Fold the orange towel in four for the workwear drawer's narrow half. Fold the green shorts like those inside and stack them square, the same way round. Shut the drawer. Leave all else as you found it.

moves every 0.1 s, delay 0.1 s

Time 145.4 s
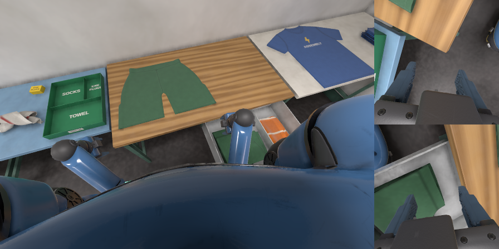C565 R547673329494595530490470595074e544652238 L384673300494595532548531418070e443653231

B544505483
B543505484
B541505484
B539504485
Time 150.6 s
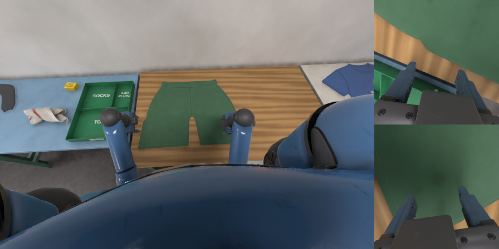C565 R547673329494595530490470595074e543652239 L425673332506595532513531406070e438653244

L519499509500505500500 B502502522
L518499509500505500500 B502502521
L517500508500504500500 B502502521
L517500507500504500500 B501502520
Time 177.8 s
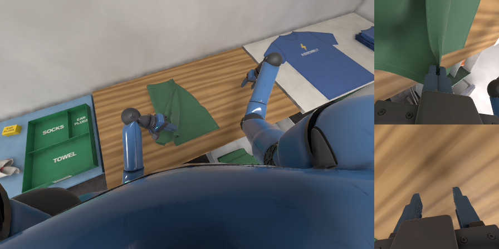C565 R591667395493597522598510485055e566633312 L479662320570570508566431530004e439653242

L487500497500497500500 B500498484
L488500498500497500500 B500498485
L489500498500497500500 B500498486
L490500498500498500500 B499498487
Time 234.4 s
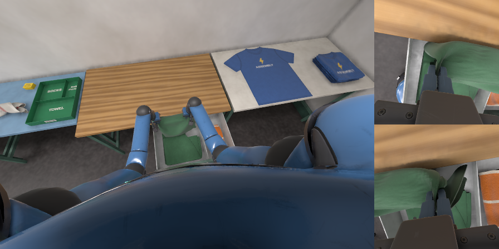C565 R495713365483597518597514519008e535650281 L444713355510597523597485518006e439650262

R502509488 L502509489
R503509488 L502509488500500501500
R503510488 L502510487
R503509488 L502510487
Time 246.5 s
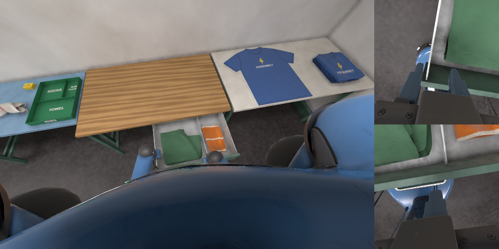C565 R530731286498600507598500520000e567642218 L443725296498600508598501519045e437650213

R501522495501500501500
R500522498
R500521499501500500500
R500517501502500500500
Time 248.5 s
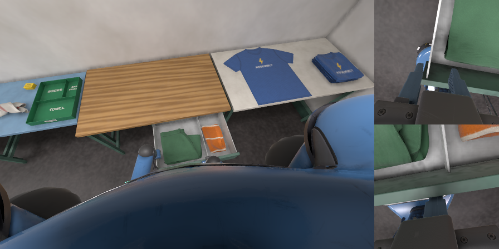C565 R530749290497599514598500520000e563645226 L444725297498600508598500519045e437651215

R492500533506500501500
R492500533506500501500
R492500532506500502500
R492499533506500502500
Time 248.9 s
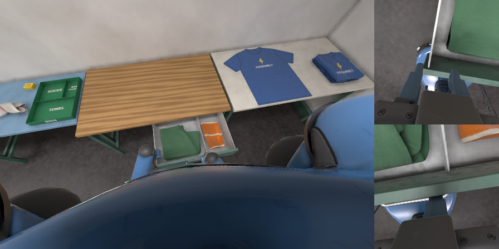C565 R528749298497598518598499520000e560647228 L443725296498600508598501519045e437651214

R492499534507500502500
R492499536507500502500
R491499537507500501500
R491498538507500501500
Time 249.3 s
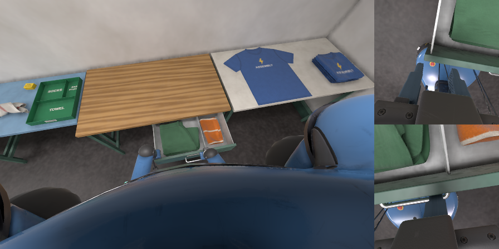C565 R527749308495597523598500519000e556649233 L443725296498600508598501519045e437651214

R491498539507500502500
R491498539507500502500
R491498540507500502500
R491498540507500502500
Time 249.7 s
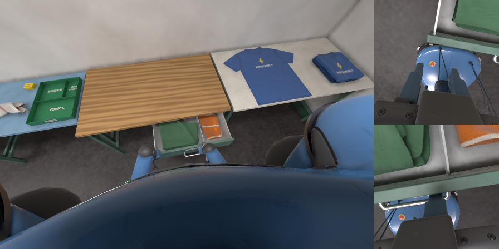C565 R524749319495596529598500519000e552651239 L443725296498600508598501519045e437651214

R490497540507500502500
R490497540507500501500
R490497541507500501500
R490497540507500502500
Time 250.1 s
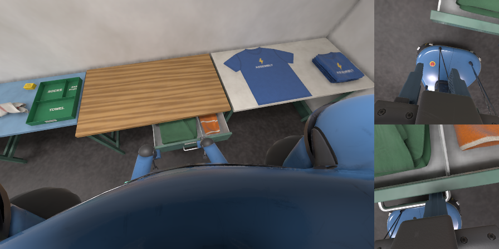C565 R522750331494594534598499519000e549653247 L443725296498600508598501519045e437651214

R490496539507500502500
R491496539507499502500
R490496540507499502500
R490496539507500502500
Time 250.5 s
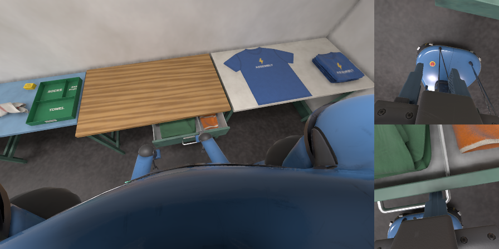C565 R520750343493592539598499519000e545654256 L443725296498600508598501519045e437651214

R491496537507500502500
R491495537507500502500
R490495538507500502500
R490495539507500502500
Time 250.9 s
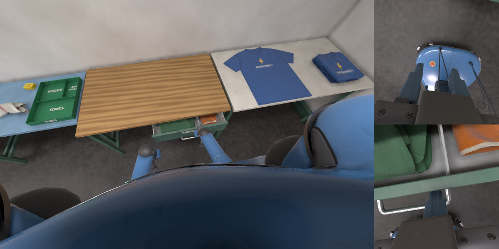C565 R518750354492589544598499519000e542653265 L443725296498600508598501519045e437651214

R490495538507499502500
R491495534507499502500
R492495530507500502500
R493494526506500502500
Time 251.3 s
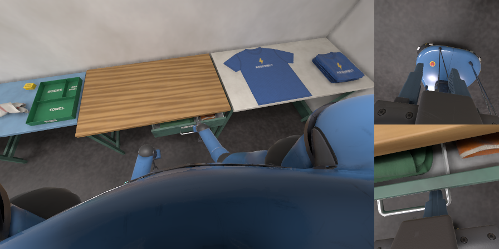C565 R515750365491587549598500519000e539652275 L443725296498600508598501519045e436650214

R493494523505500501500
R494494521505500501500
R494494520505499502500
R494494518505499502500
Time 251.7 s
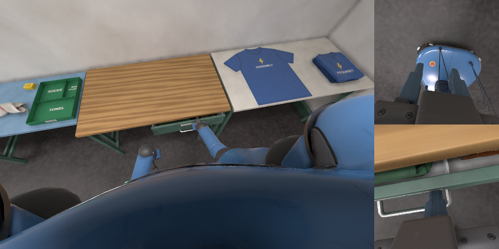C565 R514750370491585552598499519000e538651280 L443725296498600508598501519045e437651214

R494494517505500501500
hold
hold
hold
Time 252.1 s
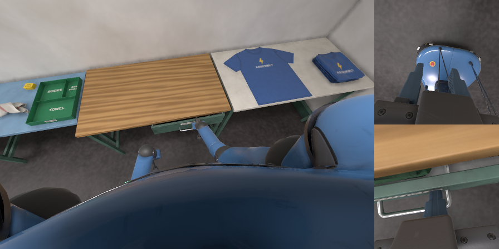C565 R514750372490584553598499519000e538650281 L443725296498600508598501519045e437651214

hold
R495494515
R495493516
R494493517
R494493517
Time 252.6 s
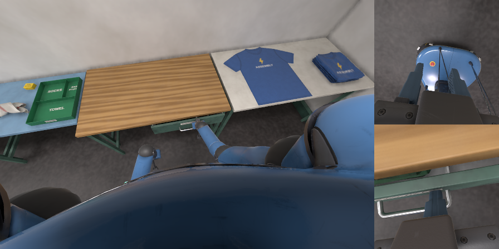C565 R514750372490584553598499519000e537650282 L443725296498600508598501519045e437651214

R494493518
R494493517
R495493516
R495492516
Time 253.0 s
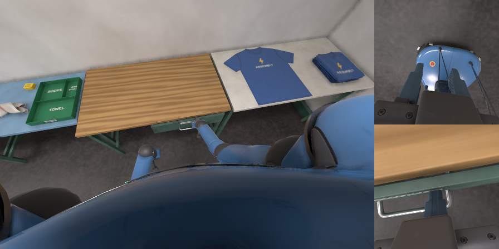C565 R514750374490584553598499519000e537649284 L443725296498600508598501519045e436650214

R494492517
R494492518
R494492518
R494492517
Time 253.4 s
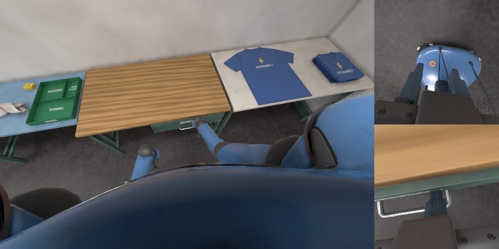C565 R513750375490584553598499519000e536649286 L443725296498600508598501519045e436651214

R494491517
R494491517
R494491518
R494491518
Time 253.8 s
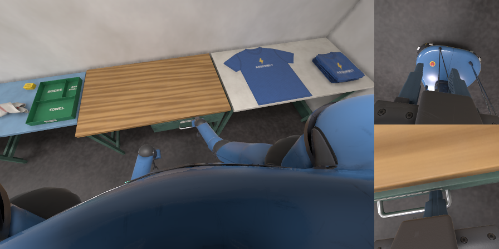C565 R513750376491584553598499519000e536648288 L443725296498600508598501519045e436650214

R494491518
R494491518
R494490518
R494490517
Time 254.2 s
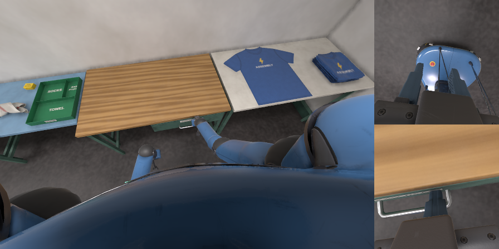C565 R513750378491584553598499519000e535647290 L443725296498600508598501519045e437650213

R494490518
R494490520
R494490521
R499501502500500500500
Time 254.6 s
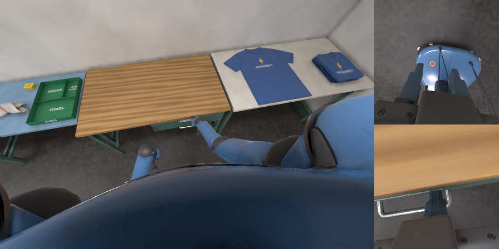C565 R513750379491585552598499519000e535647292 L443725296498600508598501519045e436651214

hold
hold
hold
R499500503
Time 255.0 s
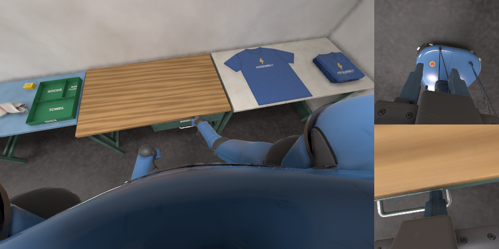C565 R513750377491585551598499519000e535647290 L444725296498600508598501519045e437650213

hold
hold
R501499497 L500500501500500500504
R502498490500500500517 L500500500500500500509
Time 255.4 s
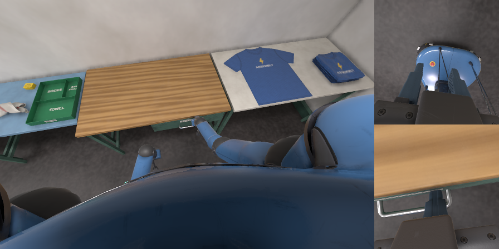C565 R513750377491585552598499519000e535647290 L443725296498600508598501519045e437650213

R504495481498500500500
R506491475496500499533 L500499499500500500507
R508487471495500499500
R509484469495500500540 L500499500500500500505
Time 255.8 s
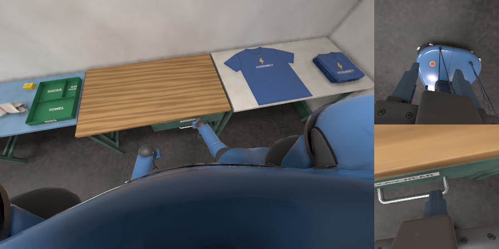C565 R515747369491587548598499519006e538651279 L443725295498600508598501519059e437650213

R509483468495500500537
R509483468495500499533 L500500501500500500505
R510483468494499499500
R511483467493499499516 L500500500500500500505
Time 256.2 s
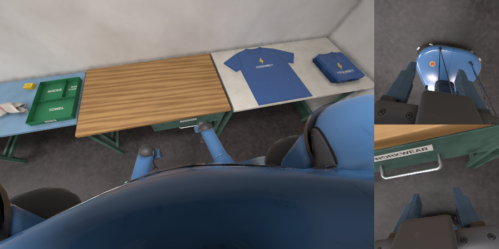C565 R519740355492591541598500519061e544653262 L443725296498600508598501519069e437650213

R512482467492500498500
R513481467492501498511 L500500499500500500505
R513482468492500498500
R512483470492500498511 L500499500500500500505
